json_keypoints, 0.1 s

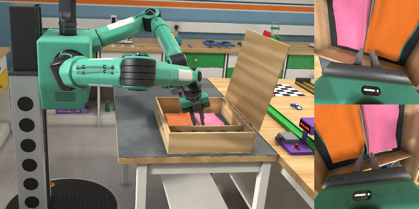R 585 -262 61, 27 9 -96, 96 0 27, 22. L 584 -41 58, 26 -9 -96, -97 0 -26, 22. Base. Camera 209 -1655 628, 14 94 -33, 99 -13 5
{"right": {"points": [553.2, -273.5, 176.0, 564.9, -262.3, 55.2, 605.7, -262.4, 66.6]}, "left": {"points": [553.1, -30.3, 173.2, 563.9, -41.0, 52.3, 604.7, -40.8, 63.3]}, "base": [0.0, 0.0, 0.000]}

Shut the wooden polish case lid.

{"right": {"points": [546.1, -273.5, 204.9, 557.8, -262.5, 84.1, 598.6, -262.5, 95.5]}, "left": {"points": [545.9, -30.4, 202.3, 556.7, -41.2, 81.4, 597.6, -41.0, 92.4]}, "base": [0.1, 0.0, 0.000]}
